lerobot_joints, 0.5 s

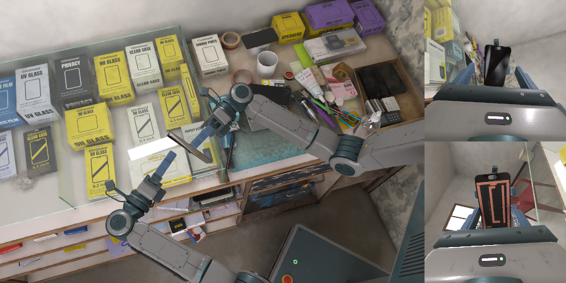R joints 26 -2 74 84 -79 -11, 668 -19 290, 20 98 -4, 35 -11 -93, 70. L joints 40 1 48 94 -93 -22, 705 49 293, -4 -100 6, -33 7 94, 92. Torso joints 879. Camera 412 313 1166, 22 -38 -90, -87 -49 -1
{"right_j1.pos": 25.6, "right_j2.pos": -1.9, "right_j3.pos": 74.5, "right_j4.pos": 84.0, "right_j5.pos": -78.5, "right_j6.pos": -10.6, "right_grip.pos": 63, "left_j1.pos": 40.1, "left_j2.pos": 1.4, "left_j3.pos": 47.7, "left_j4.pos": 94.4, "left_j5.pos": -93.2, "left_j6.pos": -21.8, "left_grip.pos": 84, "t1.pos": 878.5}

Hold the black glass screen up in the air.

{"right_j1.pos": 26.0, "right_j2.pos": -2.4, "right_j3.pos": 73.4, "right_j4.pos": 84.5, "right_j5.pos": -77.6, "right_j6.pos": -10.7, "right_grip.pos": 55, "left_j1.pos": 39.9, "left_j2.pos": 1.1, "left_j3.pos": 47.8, "left_j4.pos": 95.9, "left_j5.pos": -93.2, "left_j6.pos": -21.8, "left_grip.pos": 84, "t1.pos": 878.5}
